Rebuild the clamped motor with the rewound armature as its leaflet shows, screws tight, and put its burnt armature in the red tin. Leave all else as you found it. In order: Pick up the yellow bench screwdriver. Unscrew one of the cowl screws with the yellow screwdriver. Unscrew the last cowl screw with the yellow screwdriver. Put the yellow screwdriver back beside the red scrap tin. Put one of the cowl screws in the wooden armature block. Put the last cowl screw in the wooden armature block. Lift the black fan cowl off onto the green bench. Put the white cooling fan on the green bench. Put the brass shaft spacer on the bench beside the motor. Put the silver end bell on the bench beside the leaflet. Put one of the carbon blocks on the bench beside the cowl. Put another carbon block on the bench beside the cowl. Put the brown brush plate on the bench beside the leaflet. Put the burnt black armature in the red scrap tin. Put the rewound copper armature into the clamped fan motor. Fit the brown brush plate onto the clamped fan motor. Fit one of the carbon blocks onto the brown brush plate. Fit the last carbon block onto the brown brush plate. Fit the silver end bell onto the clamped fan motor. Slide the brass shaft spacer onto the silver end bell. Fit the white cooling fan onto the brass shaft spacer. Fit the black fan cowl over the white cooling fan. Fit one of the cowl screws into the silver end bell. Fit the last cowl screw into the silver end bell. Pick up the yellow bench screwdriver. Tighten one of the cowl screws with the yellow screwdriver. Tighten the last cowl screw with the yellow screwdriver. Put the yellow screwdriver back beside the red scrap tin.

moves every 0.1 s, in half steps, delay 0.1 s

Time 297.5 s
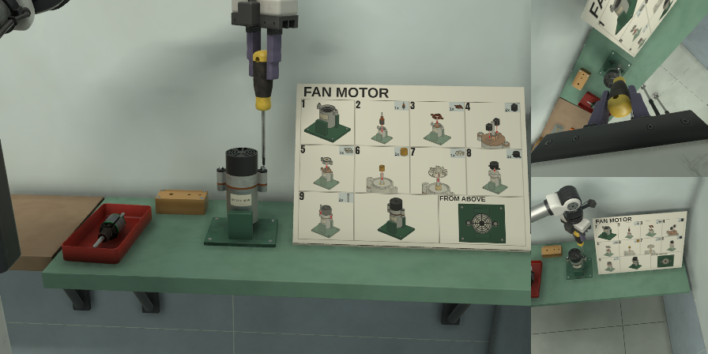C519 R500540495500600500584500446032e415499468

R502498500500378500500e504502501
R502500500500380500500
R500500500500380502500e502502500
R500498500500380502500
R502500502500380500500e502504502
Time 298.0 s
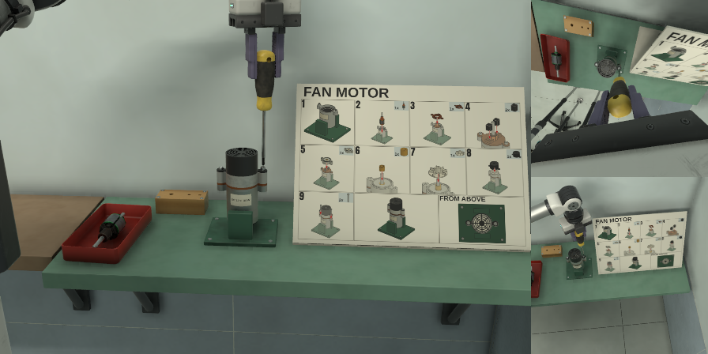C519 R501540495500600500590500543032e416499468

R502502502502378500500e500506502
R500506502500386500500
R500508500500430500500
R500508500500482500500
R500508500500546500500
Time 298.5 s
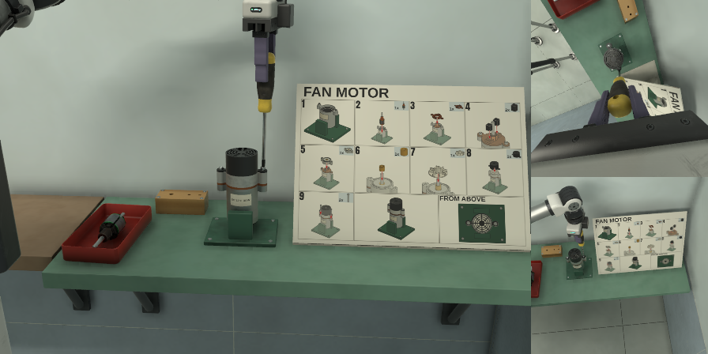C519 R501542495500600500526500596032e416499467

R500506500498596500500
R500504498498618500500
R500504498498622498500
R500504498498622498500
R500504500498622498500
